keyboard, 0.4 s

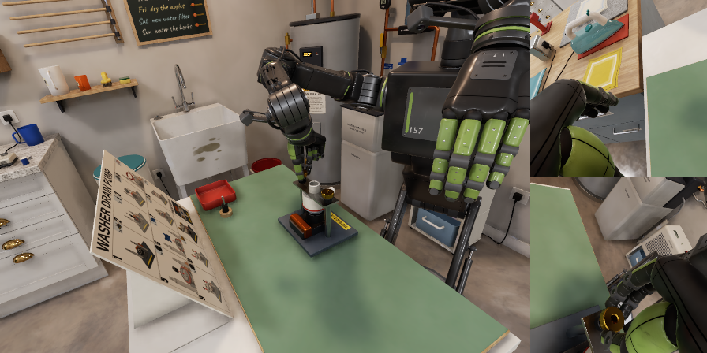R 54 337 601, 1 100 -2, 38 2 93, 18, tips 15 29 125, 24 63 126, 5 60 125, -10 43 56, -22 42 51. L 223 192 316, 0 100 0, 65 0 76, 96, tips 15 12 123, 21 -106 124, 4 -106 125, -13 -107 122, -28 -104 102. Base. Camera 496, -6 49 87, 99 12 0

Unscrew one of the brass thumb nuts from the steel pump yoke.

R> a1 r3 q2 x14 middle 1 1 0 L> a1
